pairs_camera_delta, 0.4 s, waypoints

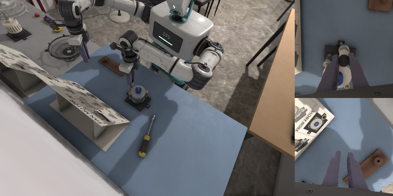R -329 -214 803, -7 52 85, 0 -85 52, 16. L -90 -91 801, -7 52 85, 36 -79 51, 23. Base. Camera 1715, 8 -52 -85

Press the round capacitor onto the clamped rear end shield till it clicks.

R: position x=+0 y=+0 z=+0 rotation rx=+0.0 ry=+0.0 rz=+0.1 | L: position x=+0 y=+5 z=+9 rotation rx=+0.0 ry=-0.1 rz=+0.0 grip=-23 | base forward=+0 left=+0 turn_left=+0.0
